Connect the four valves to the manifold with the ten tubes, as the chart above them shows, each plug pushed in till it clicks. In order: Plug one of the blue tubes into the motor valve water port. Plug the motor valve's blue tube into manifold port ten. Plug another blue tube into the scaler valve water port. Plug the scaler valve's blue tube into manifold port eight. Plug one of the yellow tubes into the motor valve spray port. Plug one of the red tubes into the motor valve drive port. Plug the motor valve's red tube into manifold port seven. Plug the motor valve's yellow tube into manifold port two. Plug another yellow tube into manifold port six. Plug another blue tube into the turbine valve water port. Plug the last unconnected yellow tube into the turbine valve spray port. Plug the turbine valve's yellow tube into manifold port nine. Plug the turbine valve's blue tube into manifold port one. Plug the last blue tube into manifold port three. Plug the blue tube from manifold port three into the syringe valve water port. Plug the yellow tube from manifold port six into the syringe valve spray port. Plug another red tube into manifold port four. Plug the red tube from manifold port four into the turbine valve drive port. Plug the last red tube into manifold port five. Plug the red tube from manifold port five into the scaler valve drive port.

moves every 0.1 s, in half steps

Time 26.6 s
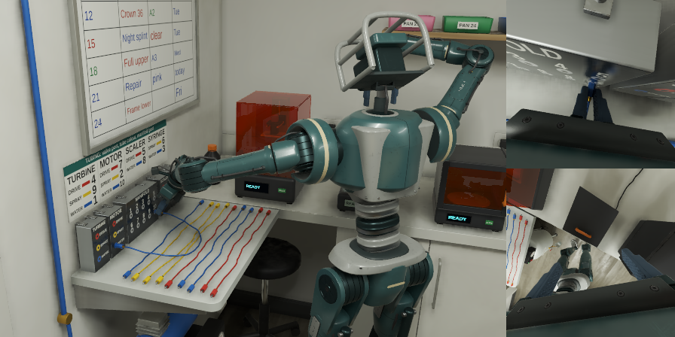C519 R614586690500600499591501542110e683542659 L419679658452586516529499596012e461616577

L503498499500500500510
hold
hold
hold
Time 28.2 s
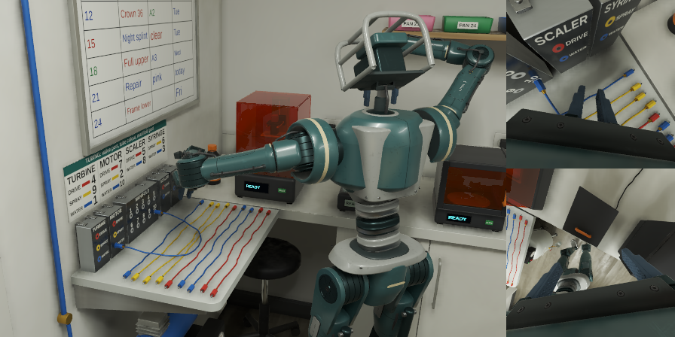C519 R615586689500600499591501542110e683542659 L440670674477586546589500545022e460612575

L526500558501556498500
L526500558500556500500
L527504556499556502500
L530512551500554500500e511510556
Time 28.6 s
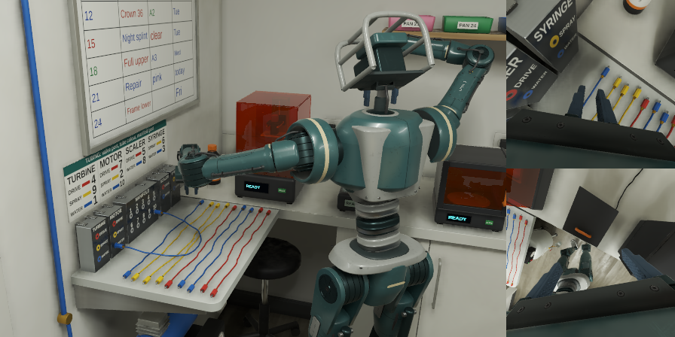C519 R615586689500600499591501542110e683542659 L446671686497586551600500506022e462614585

L531520549500554500500
L525526548500546500500
L518532544500534500500
L507524530502518501500
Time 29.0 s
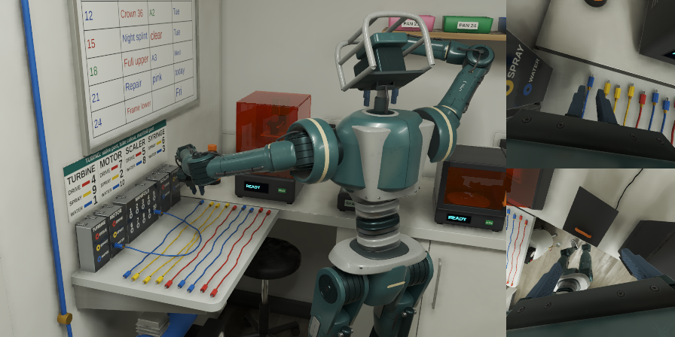C519 R615586689500600499591501542110e683542659 L451675696513586550597500476022e466618598

L503512514
L500502504499500502500
hold
L500500500
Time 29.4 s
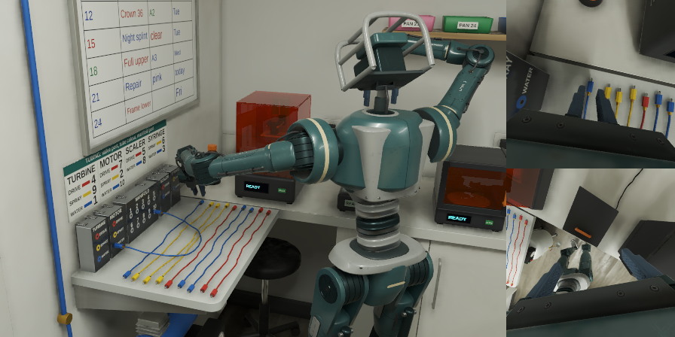C519 R615586689500600499591501542110e683542659 L451677699515586549596500471022e467619601

hold
L500504500
L502522508
L505540515502502501500
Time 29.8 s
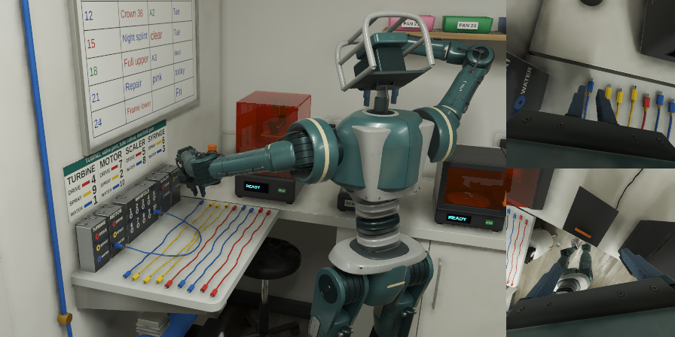C519 R615586689500600499591501542110e683542659 L452679699514586549596501471022e468620602

L506544513
L502536508
L499524502
L500516500
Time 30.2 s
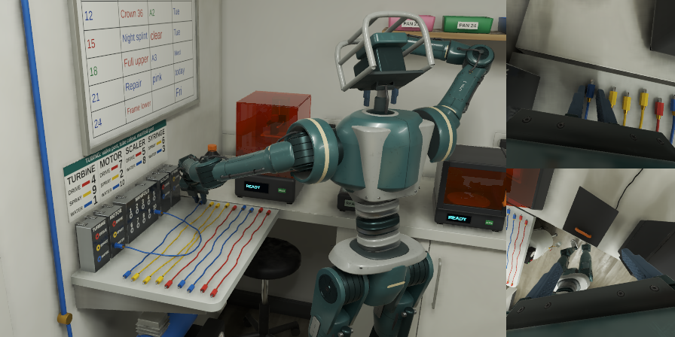C519 R615586689500600499591501542110e683542659 L452687701515586549595501470022e471623605

hold
hold
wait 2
L500500500500500500478
hold
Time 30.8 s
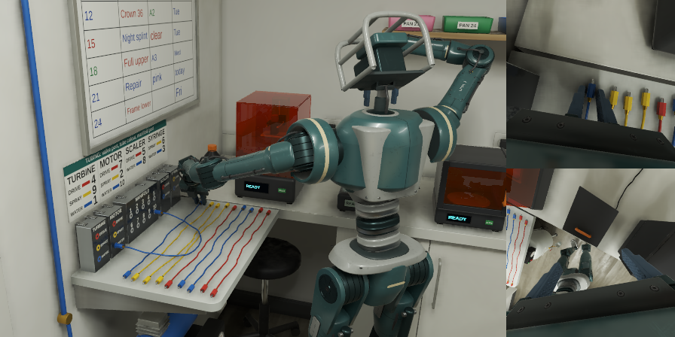C519 R615586689500600499591501542110e683542659 L452687701514586549595501470020e471624605

hold
hold
L500494500500498500500
L498472499500492500500
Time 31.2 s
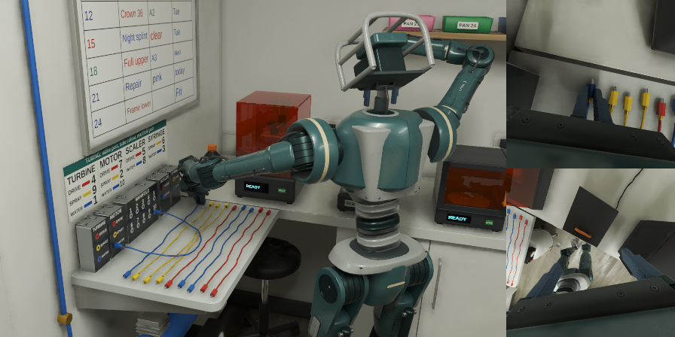C519 R615586689500600499591501542110e683542659 L452687701514586549595501470012e471624605

L497450498500482500500
L495440490500466500500
L491444483500452500500e471460455
L487446478501444498500e475462457
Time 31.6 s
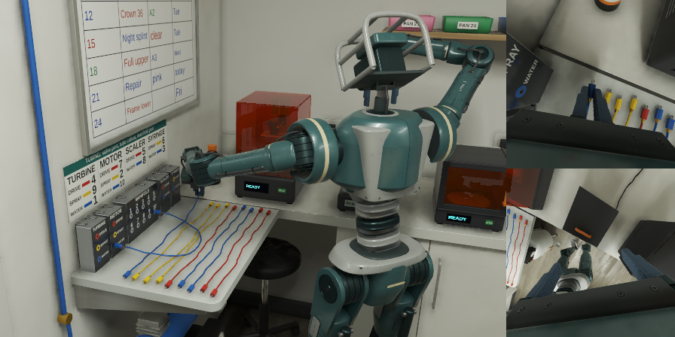C519 R615586690500600499591501542110e683542659 L451677699505586551599501488012e466617598

L485448475501442498500
L485454467498440499500
L483462462498442499500
L481474454501442498500
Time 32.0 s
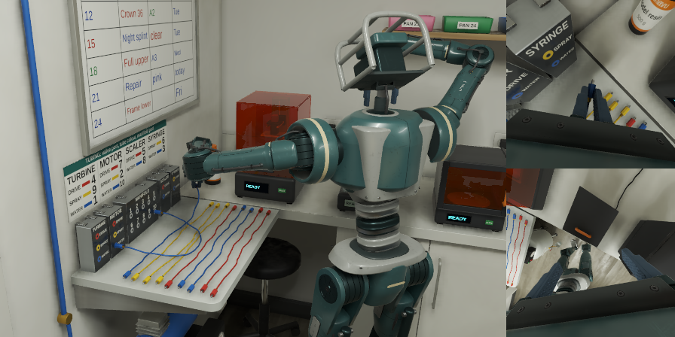C519 R615586690500600499591501542110e683542659 L448666692482586548594500534012e462612591

L479484450501442498500
L478492447500442500500
L478498447500442500500
L472502450500440500500
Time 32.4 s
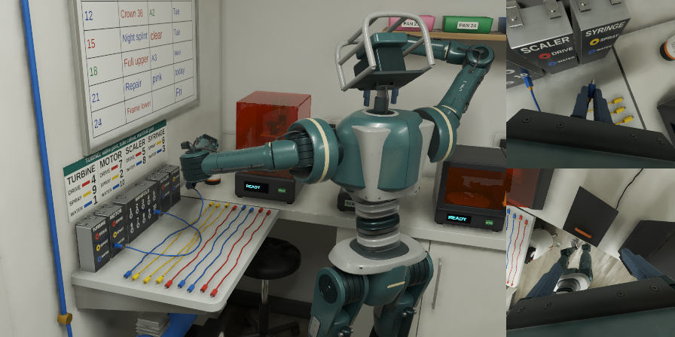C519 R615586689500600499591501542110e683542659 L444664681465586538572499570012e461611585

L464504455500442500500
L458508461500442500500e501498510
L457514471500446500500
L461528488500464500500
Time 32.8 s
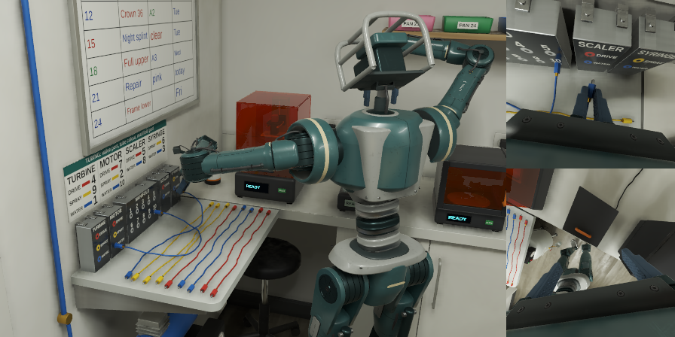C519 R615586689500600499591501542110e683542659 L435666673453586520537498593012e461611587

L468542499500484500500
L477532503500494500500
L485510505
hold
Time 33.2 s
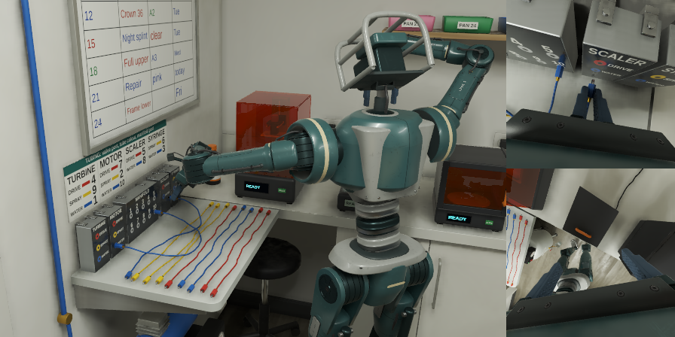C519 R615586690500600499591501542110e683542659 L430672673452586516529499596012e462614590

hold
L500500500
hold
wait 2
L491502504
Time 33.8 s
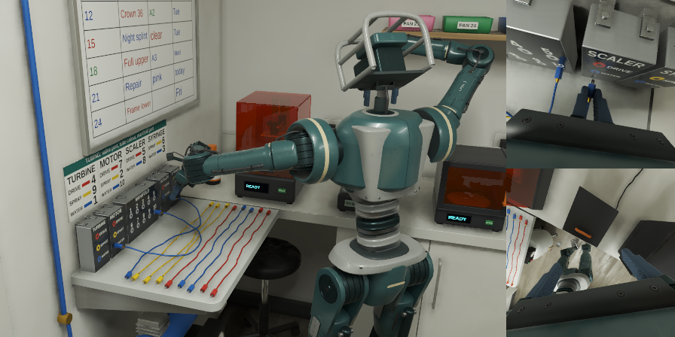C519 R615586689500600499591501542110e683542659 L430671673452586516529498596012e462614590

L482502506
L479500508
L481500507
L482500506
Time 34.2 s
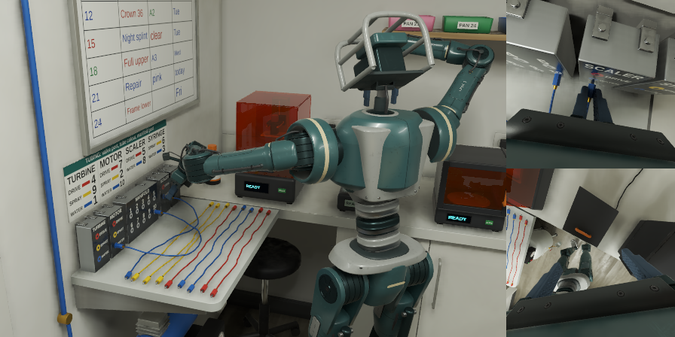C519 R615586689500600499591501542110e683542659 L426672675452586516529499596012e463614592

L480500506500502500500
L477500507
L474502508
L474502508
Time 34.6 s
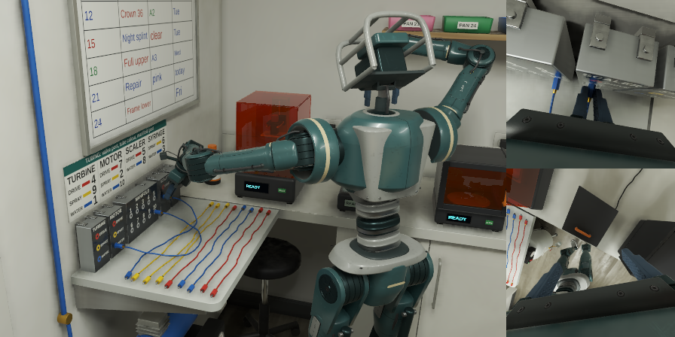C519 R615586689500600499591501542110e683542659 L424671675453587516530499595012e463614593

hold
hold
hold
L493502500
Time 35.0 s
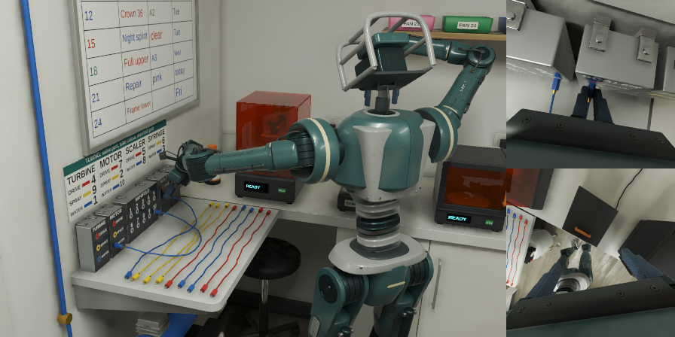C519 R615586689499600499591501542110e683542659 L424671675453587515530499595012e463614594

L501502498
L504502498
L504500498
hold
hold
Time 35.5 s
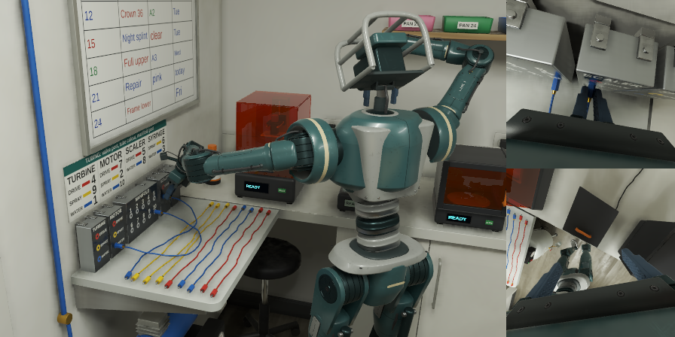C519 R614586690500600499591501542110e683542659 L424672675452586517530498595012e463614592

L504500498500500500510
hold
hold
hold
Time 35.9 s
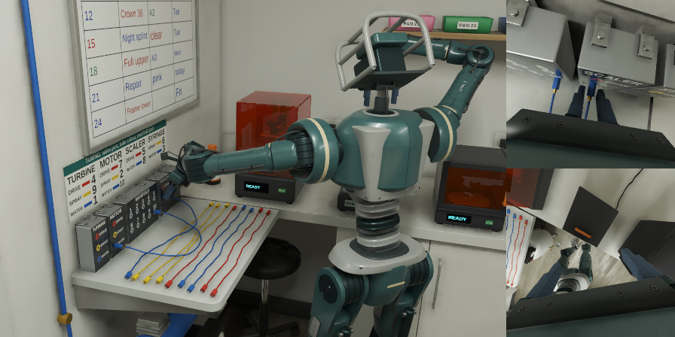C519 R615586689500600499591501542110e683542659 L424671675452586517530498595022e463614592

L509490496498498499500
L526466488500494500500
L529460459500482500500
L521474419500464500500e487482448
